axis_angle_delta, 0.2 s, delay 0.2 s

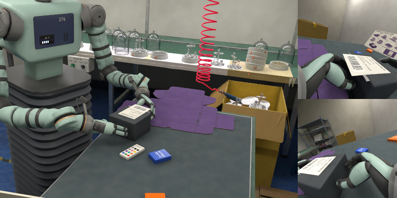R 502 -29 873, -12 88 -46, 99 12 -1, 44, tips 14 10 105, 17 67 105, 3 67 105. L 481 104 866, 18 -86 -48, -98 -21 1, 41, tips 8 -14 104, 15 -66 105, 4 -68 105. Base. Camera 1223 -722 1416, -59 70 -39, 75 66 4

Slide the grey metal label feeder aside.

right position: -0.3 1.1 0.3; rotation: -0.29 -0.56 -0.77 1.4; gripper: 4.2; thumb: -0.5 0.2 0.0; index: 0.1 0.1 0.0; middle: 0.0 0.0 0.0
left position: 0.1 -0.9 1.0; rotation: -0.65 -0.75 0.15 0.7; gripper: 5.2; thumb: 1.0 1.1 0.1; index: 0.3 -0.2 0.1; middle: 0.0 0.0 0.0
base: 0.0 0.0 0.0
